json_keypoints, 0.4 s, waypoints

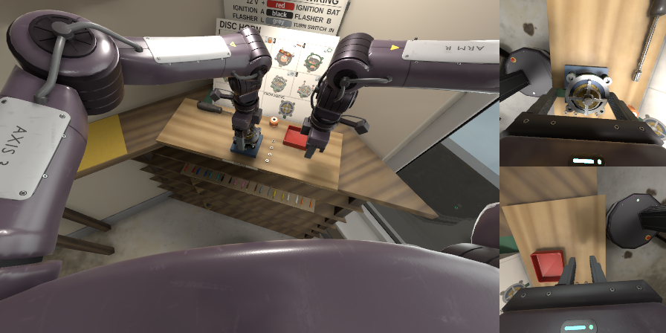R 448 -220 100, 1 0 -100, -92 40 0, 26. L 542 -34 81, 0 0 -100, 91 -41 0, 98. Base. Camera 124 -8 589, 50 -4 -86, -9 -100 0
{"right": {"points": [447.3, -221.0, 220.4, 469.1, -229.5, 100.5, 426.9, -211.3, 100.3]}, "left": {"points": [542.7, -34.2, 201.4, 596.1, -58.2, 81.2, 488.4, -10.2, 81.6]}, "base": [0.0, 0.0, 0.000]}

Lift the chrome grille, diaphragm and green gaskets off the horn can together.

{"right": {"points": [447.4, -221.0, 220.3, 469.1, -229.4, 100.3, 426.7, -211.5, 100.2]}, "left": {"points": [542.2, -34.0, 209.4, 594.0, -57.2, 89.4, 490.6, -11.1, 89.3]}, "base": [0.1, 0.3, 0.000]}
